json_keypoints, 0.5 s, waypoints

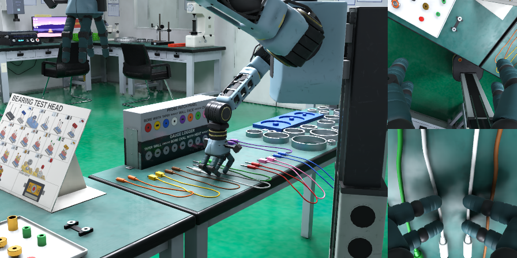R 304 -289 -5, 0 -1 -100, 45 89 -1, 22, tips 19 -19 108, 19 19 109, -19 19 109, -19 -19 109. L 522 227 442, 0 0 -100, 0 -100 0, 112, tips 19 66 131, 19 -66 131, -19 -66 131, -19 66 131. Base. Camera 69 1251 538, 19 -95 -24, -98 -20 0
{"right": {"points": [304.0, -287.8, 114.8, 295.0, -307.4, -5.0, 313.7, -270.0, -5.3], "thumb": [18.6, -18.8, 108.4], "index": [18.6, 19.2, 108.8], "middle": [-18.6, 19.0, 108.9], "ring": [-18.6, -19.2, 109.2]}, "left": {"points": [522.4, 227.1, 562.2, 522.1, 161.2, 442.2, 521.9, 292.9, 442.2], "thumb": [18.6, 66.1, 131.0], "index": [18.6, -66.1, 131.0], "middle": [-18.6, -66.1, 131.0], "ring": [-18.6, 66.1, 131.0]}, "base": [0.0, 0.0, 0.000]}

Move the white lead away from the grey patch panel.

{"right": {"points": [211.9, -235.2, 113.4, 202.1, -254.1, -6.6, 221.8, -216.7, -6.6], "thumb": [18.6, -19.9, 109.9], "index": [18.6, 19.5, 109.1], "middle": [-18.6, 19.2, 108.5], "ring": [-18.6, -19.4, 109.3]}, "left": {"points": [522.1, 226.5, 562.7, 521.8, 160.6, 442.8, 521.7, 292.3, 442.7]}, "base": [-0.3, -0.4, -0.001]}
